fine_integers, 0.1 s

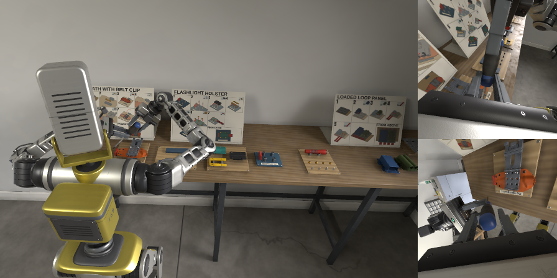R 436 -34 211, -11 70 -71, 12 -70 -71, 46. L 427 12 174, 31 -81 -49, -95 -28 -13, 26. Base. Camera -571 -389 916, 80 0 -60, 3 -100 4
43600,-3353,21093,-23481,-1919,776,4618,42718,1247,17412,18273,-14701,11795,2561,0,0,0

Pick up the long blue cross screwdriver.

43335,-2102,19841,-23472,-1914,749,4468,42704,1239,17441,18265,-14699,11802,1675,0,-1,0
